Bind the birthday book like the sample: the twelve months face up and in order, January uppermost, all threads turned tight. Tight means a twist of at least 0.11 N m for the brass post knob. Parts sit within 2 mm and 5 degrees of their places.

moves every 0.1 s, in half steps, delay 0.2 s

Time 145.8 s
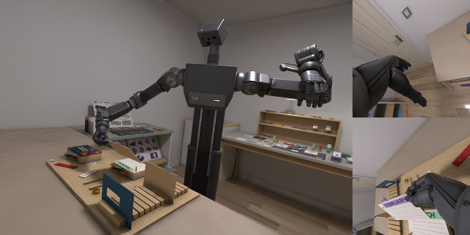C506 R428558457582513445454572449000t513535604i520544605m505544605r492535547l482535542e437509556 L609493403500600500528500596081t513510603i518411604m503410605r489410602l476412586e670476471

R517532545556504464500
R517534545556504464500
R517536545554504466500
R515536542550504469500
R513536536543502474500
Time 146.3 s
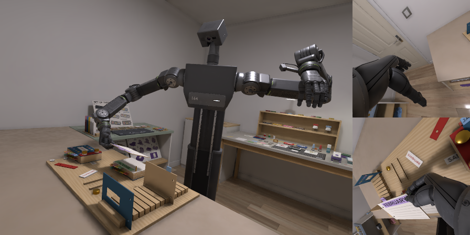C506 R432565466584512447476596484000t513535604i520544605m505544605r492535547l482535542e430499552 L609493403500600500528500596081t513510603i518411604m503410605r489410602l476412586e670476471

R510536525529502482500
R505534514517500489500t506538472i494478487r499501500
R504524505
hold
R501504502
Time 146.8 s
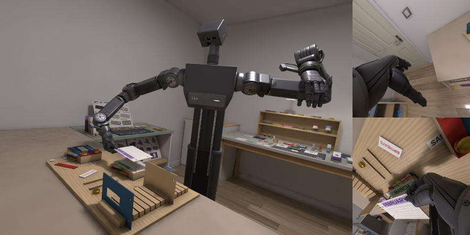C506 R434572472585512448491599508000t513535604i520544605m505544605r492536547l482535542e429501548 L609493403500600500528500596081t513510603i518411604m503410605r489410602l476412586e670476471

hold
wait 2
R503506500500500503500
R503514500498498504500
R503520500
R501520502
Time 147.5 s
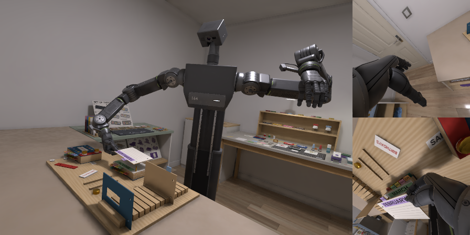C506 R434574472585512448491599508000t513535604i520544605m505544605r491536547l482535542e429502547 L609493403500600500528500596081t513510603i518411604m503410605r489410602l476412586e670476471

R501518502
R501516502
R501514502500502503500
R500512503500500503500
R500508503498496501500
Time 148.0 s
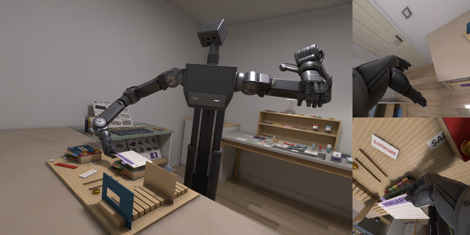C506 R434578471585513449489599507000t513535604i520544605m505544605r491536547l482535542e430505546 L609493403500600500528500596081t513510603i518411604m503410605r489410602l476412586e670476471

R498504501500492500500
R500502500500496500500
R501502502500504500500
R502502503498512501500
R504500505498514501500
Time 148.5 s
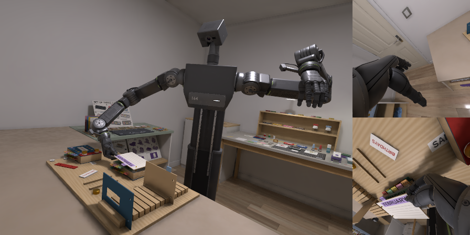C506 R434580471586513451488599507000t513535604i520544605m505544605r491536547l482535542e431507545 L609493403500600500528500596081t513510603i518411604m503410605r489410602l476412586e670476471

R501500502498506501500
R501500502500496500500
R500500500500490500500
R502500499500488500500
R500502500500494500500
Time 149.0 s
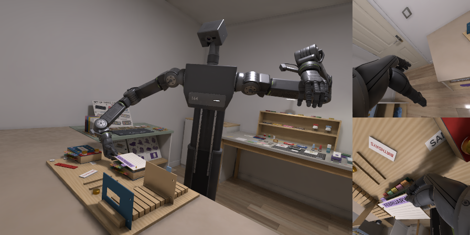C506 R434580472584514447488599507000t513535603i520544605m505544605r491536547l482535542e431506546 L609493403500600500528500596081t513510603i518411604m503410605r489410602l476412586e670476471

R501502502500502500500
R501502504
hold
hold
hold
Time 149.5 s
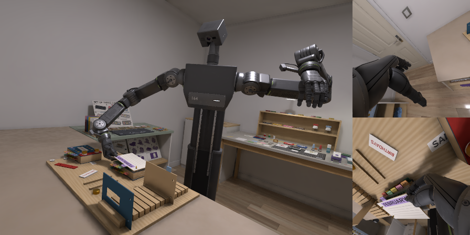C506 R434581472585514449488599507000t513535603i520544605m505544605r491536547l482535542e431507546 L609493403500600500528500596081t513510603i518411604m503410605r489410602l476412586e670476471

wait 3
R503498500
Rt505538473
hold
hold
R501498502505500506500
R501498502512500516500
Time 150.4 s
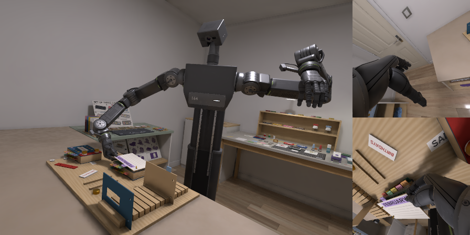C506 R434581471585514449488599507000t512535603i520544605m505544605r491536547l482535542e431507546 L609493403500600500528500596081t513510603i518411604m503410605r489410602l476412586e670476471

R503498500518500524500
R503500500521500527500
R502500499524500527500
R500498500524500527500
R500498500522500526500
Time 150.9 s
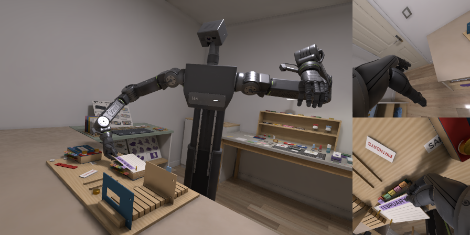C506 R434581471582532452474595518000t512536603i520544605m505544605r491536547l482535542e427499545 L609493403500600500528500596081t513510603i518411604m503410605r489410602l476412586e670476471

R501498502518500524500t504530482i496483490m498483489
R501500502512500516500t501511496i498494498m500493497
Rt500499500i500501500m499500500
R498500504502500503500t500498500m499500499
R496498505t500498500i500501499m499501499
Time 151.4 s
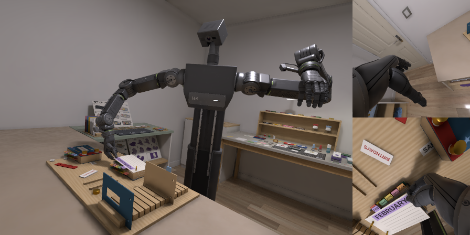C506 R434582471576549456461587530000t512535604i519546606m506546607r491536547l482535542e424494542 L609493403500600500528500596081t513510603i518411604m503410605r489410602l476412586e670476471

Rt500498500i500501500m500501499e502504503
Rt500495500i500505500m500505499r500499501l500500501e511520514
Rt501494500i500505500r500498503e520536522
R500498503t501498501i500502500m500501500r500499505l500498504e526544528
R491494512497500500500e523532530
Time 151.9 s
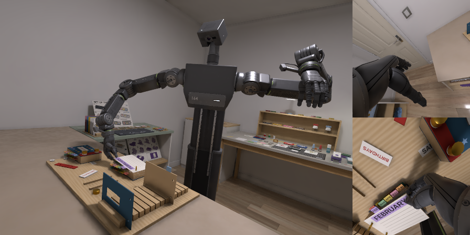C506 R434582472576549457460587530009t512529604i520551605m505551605r491535548l481535543e425496544 L609493403500600500528500596081t513510603i518411604m503410605r489410602l476412586e670476471

R482484519489498499500l501499503e517512532
R481462518472496496500t500501500i500499500r500500501e517494548
R486440511455492497500i500498500r500500501l501500501
R498434497442488504500i500499500r500500502l500500501
R506438488437486513500l500500501
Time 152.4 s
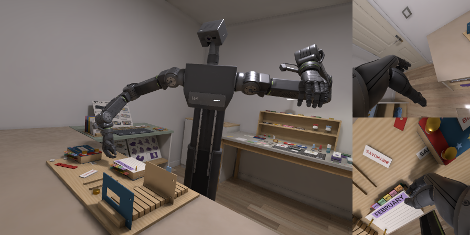C506 R431577474577543453461590518008t512529605i520550605m505550605r491534552l482533547e430499552 L609493403500600500528500596081t513510603i518411604m503410605r489410602l476412586e670476471

R514452476437486523500l500500501
R520464470436486529500r500500501l500500501
R524472466439488532500l500500501
R526476465440488534500l500500501
R529478462440488534500r500499501
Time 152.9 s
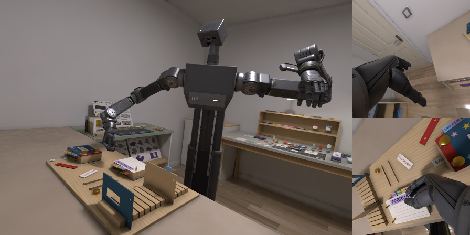C506 R433567469577532445448582475008t512530604i520550605m505550605r491534554l482533549e441506563 L610493403500600500528500596081t513510603i518411604m503410605r489410602l476412586e670476471

R532480460440488534500l501500501
R544484456440488534500
R555492450440488534500
R574502442442490533500
R591512434443490531500
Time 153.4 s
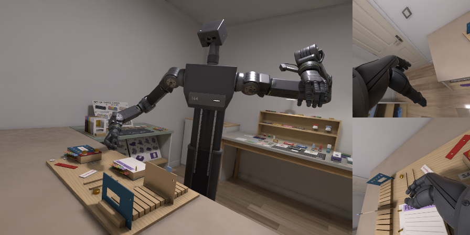C506 R441563460575526439436549441008t512530604i520550605m505550605r491534556l482533550e456522565 L609493403500600500528500596081t513510603i518411604m503410605r489410602l476412586e670476471

R607520429446490532500
R615526426449490529500
R610526430458492525500
R599524436469494519500e573542444
R580518446e539524459
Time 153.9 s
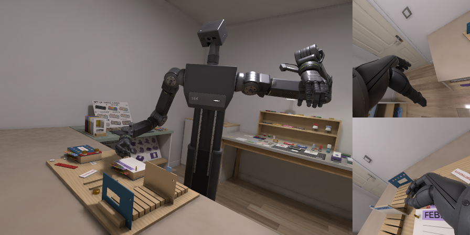C506 R461567445575518436434509425008t512530604i520550605m505550605r491534556l482533550e480540553 L610493403500600500528500596081t513510603i518411604m503410605r489410602l476412586e670476471

R561514455492498506500e512512473
R536508472e501506484
hold
hold
hold
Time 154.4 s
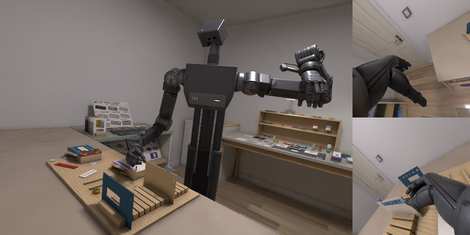C506 R474569436575517436435500424008t512530604i520550605m505550605r491534556l482533550e484544547 L610493403500600500528500596081t513510603i518411604m503410605r489410602l476412586e670476471

hold
R500500503
hold
R498502504
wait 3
R509500495
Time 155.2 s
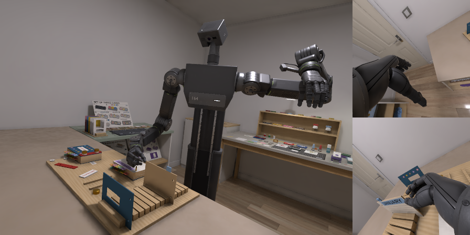C506 R474570436575517436435500424008t512530604i520550605m505550605r491534556l482533550e484544547 L610493403500600500528500596081t513510603i518411604m503410605r489410602l476412586e670476471

R518502491e496500498
R526504485e492500496
R525504483t500503500i500497500m500497500e488500494
R517504487t500505500i500495500m500495500e492500493
Rt500505500i500495500m500495500e496500495
Rt500505500i500494500m500499500
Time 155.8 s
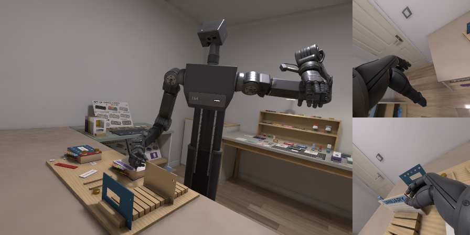C506 R478570434575517436435500424005t513531605i520548605m505548606r491534556l482533550e483544546 L610493403500600500528500596081t513510603i518411604m503410605r489410602l476412586e670476471

R501500502t501509497i499495498m500495497
R502498503t503525486i497487493m499487492r500500498l500500498
R500494503t506538473i495480488m498480487
R487480513t507539470i494478487m498479486r500500497
R473464524m498479486l501500498
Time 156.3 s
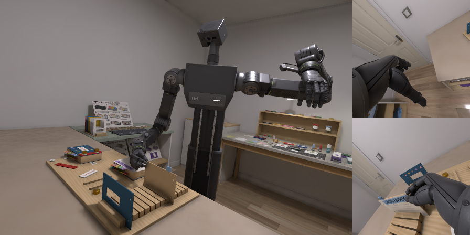C506 R478571433575517436435500424000t512535604i521545605m505546605r491534555l482533549e483544546 L610493403500600500528500596081t513510603i518411604m503410605r489410602l476412586e670476471

R455454540r500500498
R439454552t508538472r500500498l501500498
R419456568r500500498l500500498
R403460583
R391460595r500500498l500500498
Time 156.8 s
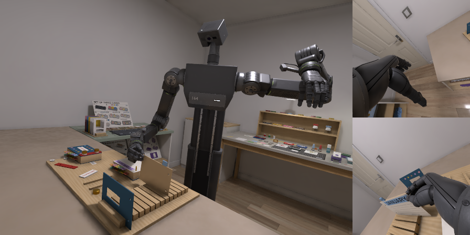C506 R471564439575518436435500424000t512536603i520545605m505546605r492533551l483533546e477539554 L610493403500600500528500596081t513510603i518411604m503410605r489410602l476412586e670476471

R388462597500500497500
R394466592508500491500
R404472582518500484500r500501499l500501499e443442547
R428484564529500472500
R450494544540500464500
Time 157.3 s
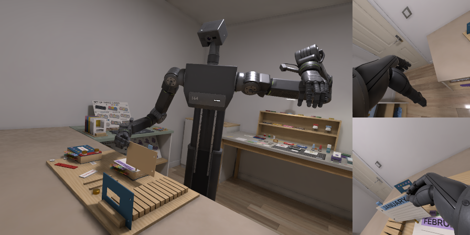C506 R449556458575518437435503424000t512536603i520545605m505546605r492533549l482533544e470530564 L610493403500600500528500596081t513510603i518411604m503410605r489410602l476412586e670476471

R469502529547500459500
R480506520550500456500i494477487r500501499l500501499
R485508517551500458500
R485512514551502458500
R485516514552502460500
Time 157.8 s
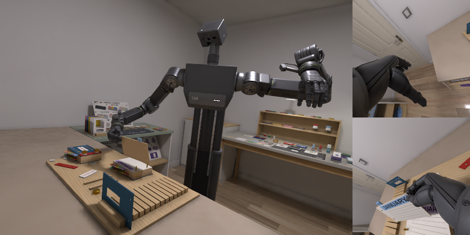C506 R440555466580515442441542431000t512536603i520545605m505546605r492535548l482535543e453514569 L610493403500600500528500596081t513510603i518411604m503410605r489410602l476412586e670476471

R485518514552502460500r500501499e422426472
R487522513552504462500e425430462
R487526513553504464500
R487530510554504466500
R489534509556504464500
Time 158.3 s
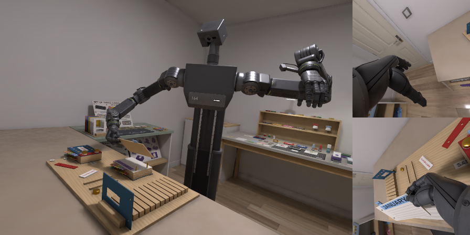C506 R438559469583512445458579454000t512536603i520545605m505546605r492536547l482535542e437500564 L609493403500600500528500596081t513510603i518411604m503410605r489410602l476412586e670476471

R488536507556504464500
R489536509554504466500
R487536510550504469500
R487536510543504474500
R491536507532504483500
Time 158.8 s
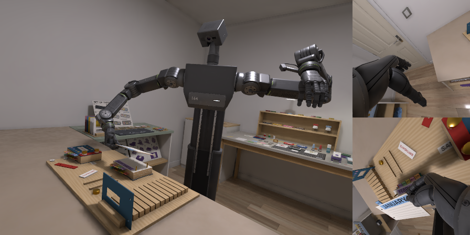C506 R435566471584511448481598490000t512536603i520545605m505546605r492536547l482535542e427493551 L609493403500600500528500596081t513510603i518411604m503410605r489410602l476412586e670476471

R496534505
R501524502508500497500
hold
hold
R502500503
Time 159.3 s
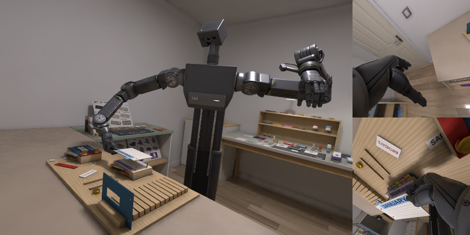C506 R434573471585512448491599508000t512536603i520545605m505546605r492536547l482535542e427498546 L609493403500600500528500596081t513510603i518411604m503410605r489410602l476412586e670476471

hold
hold
R502504503506500505500
R502510503515500509500
R504516502515500509500
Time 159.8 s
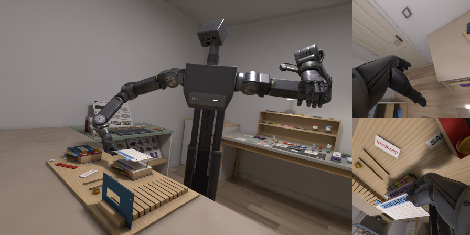C506 R434574472585513448491599509000t512536603i520545605m505546605r492536547l482535542e427498546 L609493403500600500528500596081t513510603i518411604m503410605r489410602l476412586e670476471

R504516502
R501516502i494477486
R500516503
R500514503
R501512502
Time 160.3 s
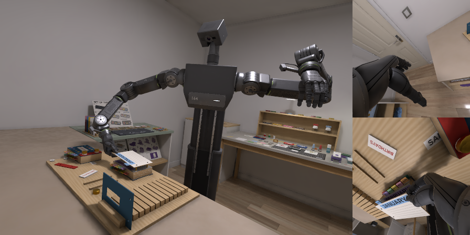C506 R434577472584519449487598515000t512536603i520545605m505546605r492536547l482535542e426498544 L609493403500600500528500596081t513510603i518411604m503410605r489410602l476412586e670476471

R501508502502496499500
R500506500502492499500
R501504502502496499500
R501502502500504500500
R501502504500512500500
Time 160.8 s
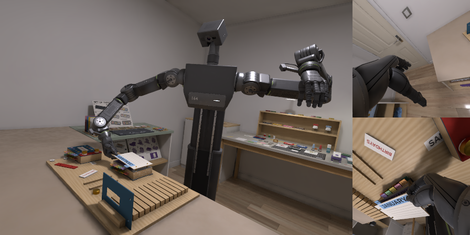C506 R434579472586519452487598516000t512536603i520545605m505546605r492536547l482535542e427501543 L609493403500600500528500596081t513510603i518411604m503410605r489410602l476412586e670476471

R502500503500514500500
R502500503500506500500
R503502500500496500500
R502502499500490500500
R502502499502488499500
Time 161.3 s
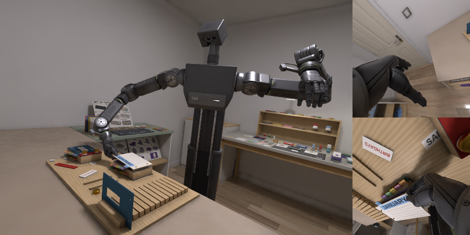C506 R434580472583519448488598516000t512536603i520545605m505546605r492536547l482535542e427501544 L609493403500600500528500596081t513510603i518411604m503410605r489410602l476412586e670476471

R500502500500496500500
R500502503500502500500
hold
hold
hold
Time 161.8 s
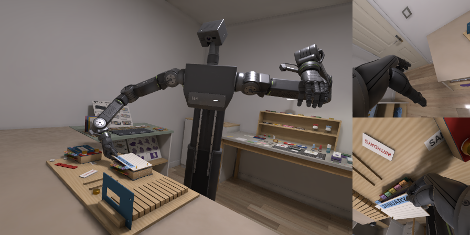C506 R434581472585519450488598516000t512536603i520545605m505546605r492536547l482535542e428502543 L609493403500600500528500596081t513510603i518411604m503410605r489410602l476412586e670476471

Ri494476485
hold
hold
Rt509537472
hold
R502498503
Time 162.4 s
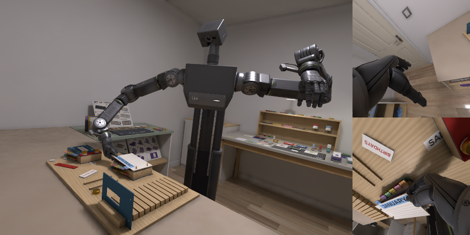C506 R434581472584519450488598516000t512536603i520544605m505546605r492536547l482535542e428502544 L609493403500600500528500596081t513510603i518411604m503410605r489410602l476412586e670476471

hold
R503498500
hold
hold
hold
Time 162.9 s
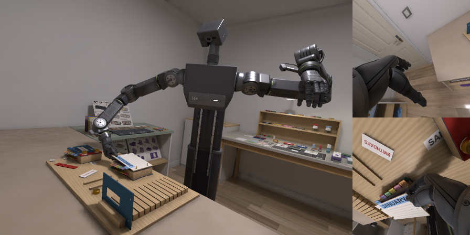C506 R435580472584519450488598516000t513536603i520544605m505546605r492536547l482535542e428502544 L609493403500600500528500596081t513510603i518411604m503410605r489410602l476412586e670476471

R501498502507500509500
R501498502516500521500
R501498502524500527500
R503498500525500529500t506530482i495482490m498483490
R500498500519502521500t502511496i498493497m499494497
R498498501t500499500i500501500m500500499
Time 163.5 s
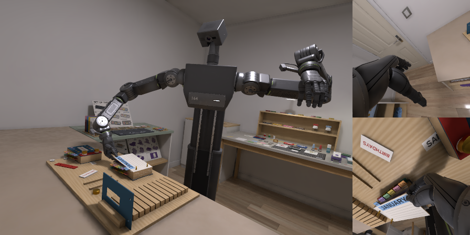C506 R435581472582532452478594525000t513536603i520544605m506546605r492536547l482535542e425496542 L609493403500600500528500596081t513510603i518411604m503410605r489410602l476412586e670476471

R498498504t500498500i500501500m500501499
R496498505t501498500i500501500m500501499
Rt501498500i500502500m500501500e502504503
Rt500495500i500505500m500504500r500499501l500500501e510518513
Rt500495501r500498503l500499503e518532519
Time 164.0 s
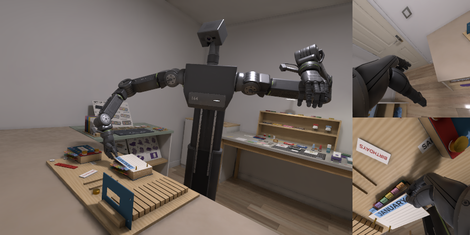C506 R434581472579541454471591531002t513533604i520547606m506549605r492536547l482535542e424493541 L609493403500600500528500596081t513510603i518411604m503410605r489410602l476412586e670476471

R501498504t500498501i500501500m500501500r500499505l500499502e522538526
R490492510497498502500m500499500e519526528
R481484518489498506500t500501500l500500501e510500530
R476462511475494514500m500498500r500500501e504472538
R480442498459490522500r500500501l500500502e504462545
